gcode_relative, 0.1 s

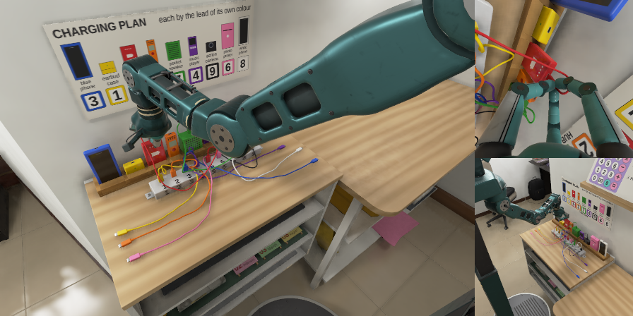R 656 162 140, 65 1 -76, 76 0 65, 2, tips 0 -6 149, 9 5 151, -9 5 151. Base. Camera 10 283 592, 61 -42 -67, -55 -83 1

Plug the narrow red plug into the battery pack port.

G91 G1 X0.1 Y0.0 Z-1.3 A0.0 B0.0 C0.0 S1.4
M100 (thumb) 0.0 -0.9 0.8
M100 (index) 1.4 1.3 1.0
